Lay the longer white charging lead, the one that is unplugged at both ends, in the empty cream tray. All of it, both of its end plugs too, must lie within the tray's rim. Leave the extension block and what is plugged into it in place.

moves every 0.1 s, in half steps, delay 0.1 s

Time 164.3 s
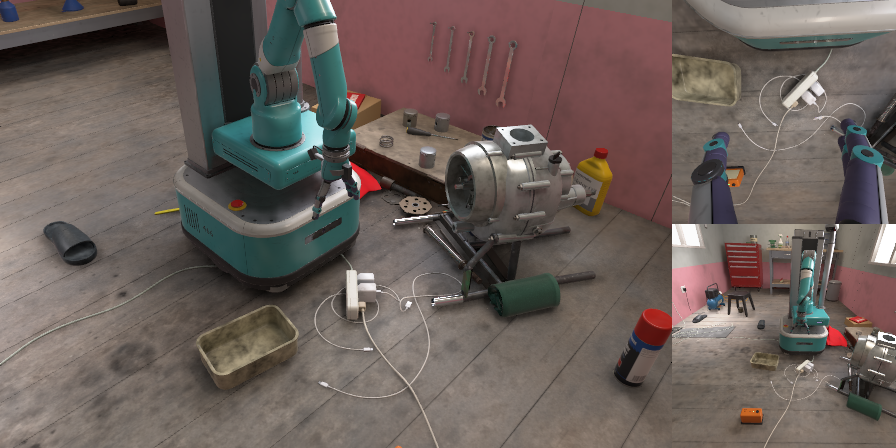C536 R501669503500600500571500570106t500437622i510562623m490562623e484556532

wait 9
R502502501t500501500i500499500m500499500
R515518504500506500500t500509500i500491500m500491500
R531538509500512500500t500512500i500488500m500488500
R548556514500518500500t500511500i500489500m500489500
R560570517500524500500t500509499i500490499m500490499
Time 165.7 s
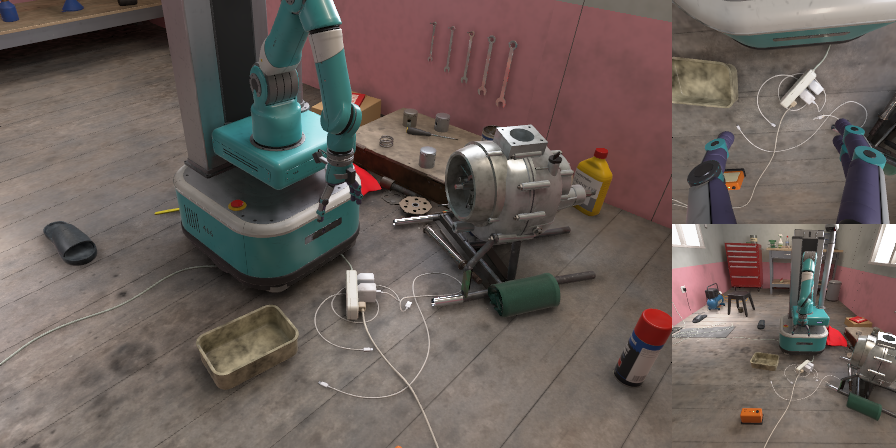C536 R506675505500600500575500566092t500446623i510553624m490553624e491561528

R565578521500526500500t500507499i500490497m500490497
R567580521501526498500t500506499i500489494m500489494
R569580522499526498500t500506498i500487488m500487488
R567580519499528498500t500507496i500488488m500488488
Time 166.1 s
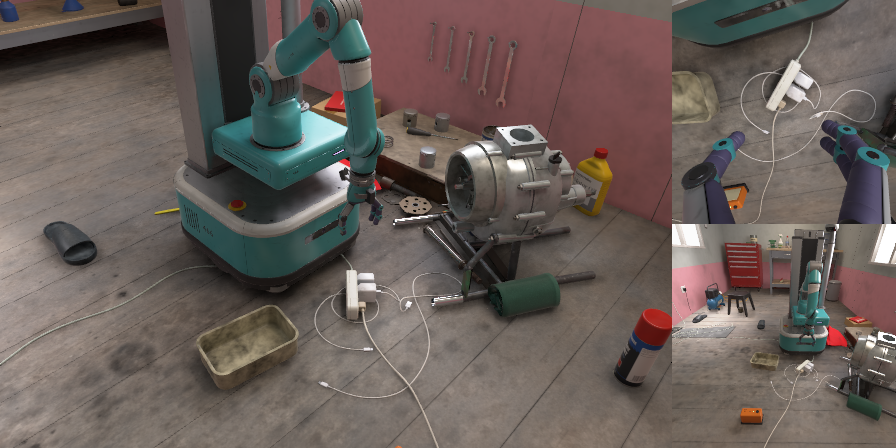C536 R520692509499600500586500550070t500455622i510539620m490539620e507575524

R567580519501528498500t500507493i500489491m500489491
R567580519501526498500t500509490i500490496m500490496
R569580520500526500500t500511490i500490499m500490499
R569580520500528500500t500509493i500495500m500495500
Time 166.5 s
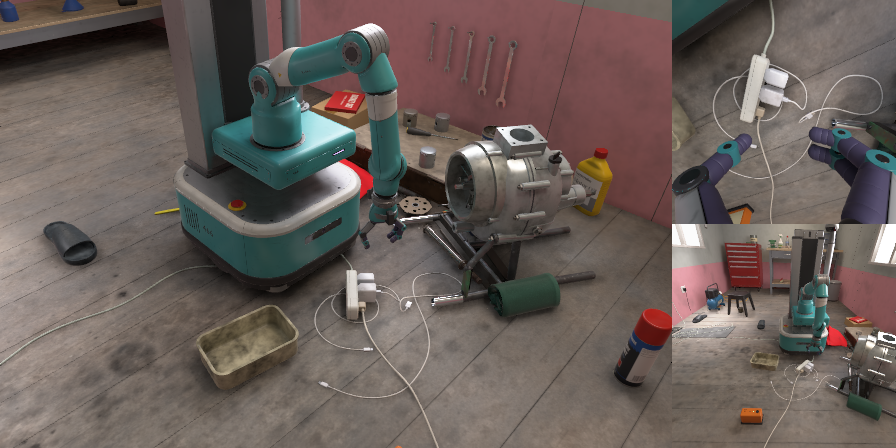C536 R535709513499600500595501532047t500465614i510526610m490526610e520593526

R565580519499530498500t500507496i500495500m500495500
R563582520499530498500t500505499i500497500m500497500
R556582516501522498500t500505500
R548580514501514498500t500506500i500499500m500499500
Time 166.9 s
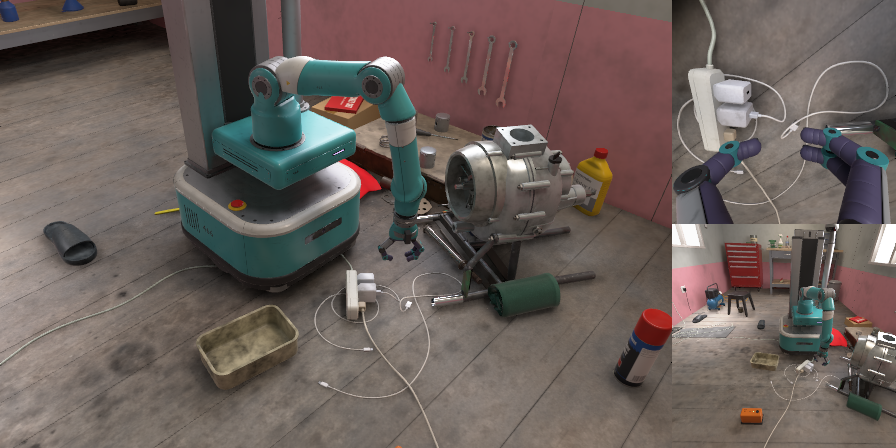C536 R548727518499600500599501511032t500473608i510520609m490520609e528612530

R538580511t500507499i500498499m500498499
R527580508t500503500i500499500m500499500
R518568503t500502499i500497499m500497499
R512550501t500504498i500494498m500494498
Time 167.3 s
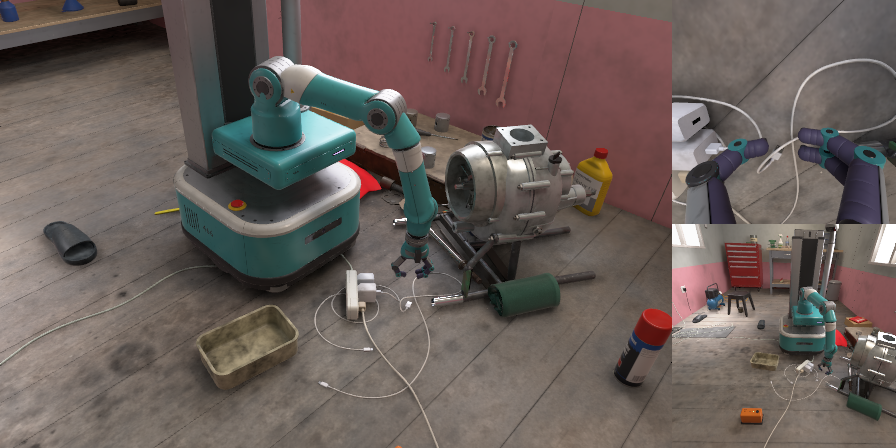C536 R556744520499600500600501507025t500479608i510519609m490519609e529631533

R506526500t500501500i500499500m500499500
R502510501i500502501m500502501
hold
hold
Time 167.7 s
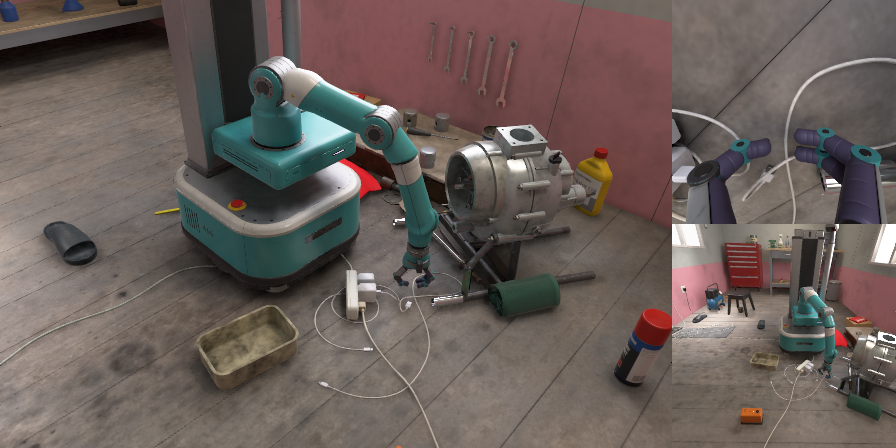C536 R557750520500600500600500507022t500481608i510517609m490517609e528635534

Rt500503500i500498500m500498500
R502502501t500502499i500498499m500498499
R502506499t500503500i500497500m500497500
R502510499t500502499i500498499m500498499
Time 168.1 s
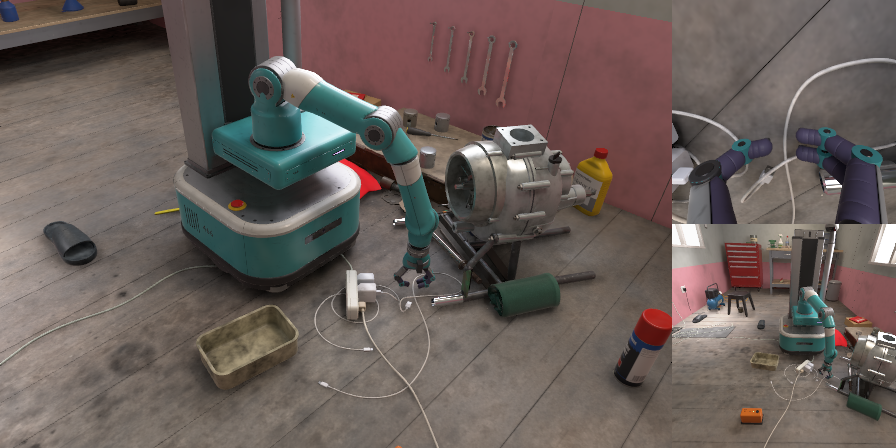C536 R557750520500600500600500507019t500483608i510517609m490517609e528636534

R504510499t500501500i500499500m500499500
R504510501t500501499i500498499m500498499
R500510500t500500501i500500501m500500501
R500510500t500501500i500498500m500498500
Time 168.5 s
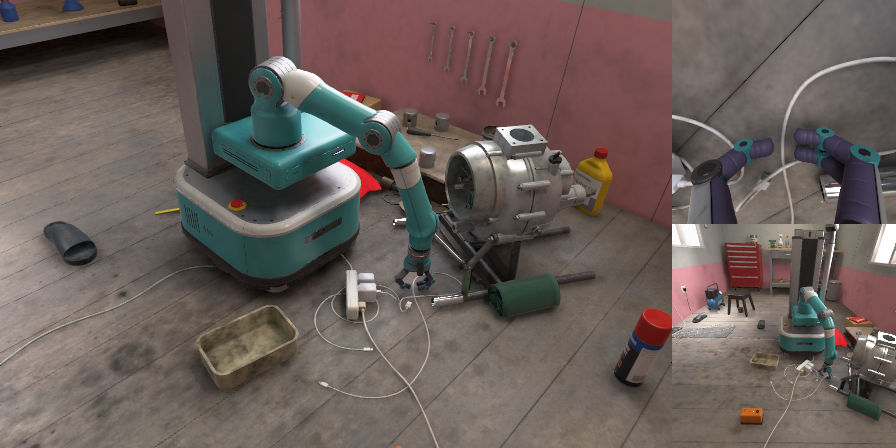C536 R558752520500600500600500507016t500484607i510515609m490515609e527639535

R500512500t500500501i500500501m500500501
R500512500
R500512500i500501500m500501500
R500500500
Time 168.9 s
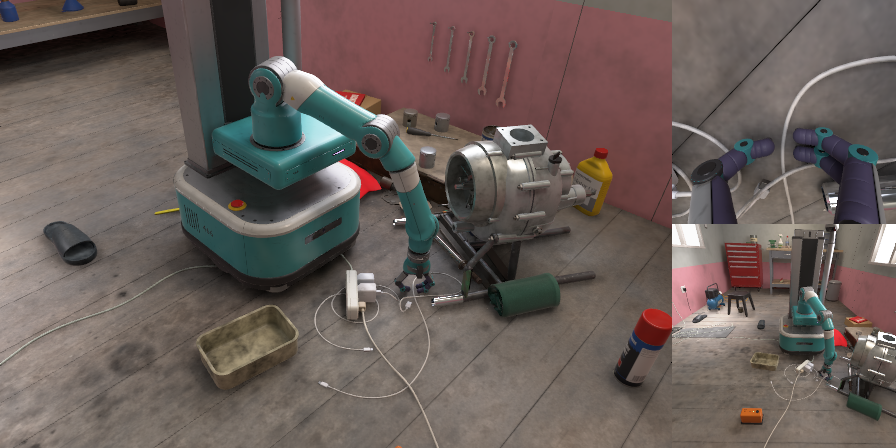C536 R558754520500600500600500507016t500484608i510514609m490514609e527642535

hold
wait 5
Rt500504500i500496500m500496500
Rt500505500i500495500
Rm500495500
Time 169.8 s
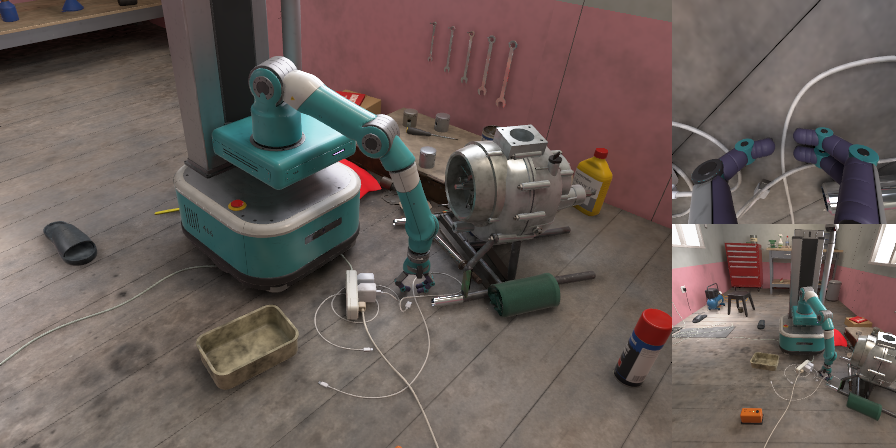C536 R558754520500600500600500507012t500487608i510513609m490513609e527641535

Rt500504500i500495500m500495500
Ri500495500m500495500
Rt500503500i500495500m500495500
Rt500503500i500495500m500495500
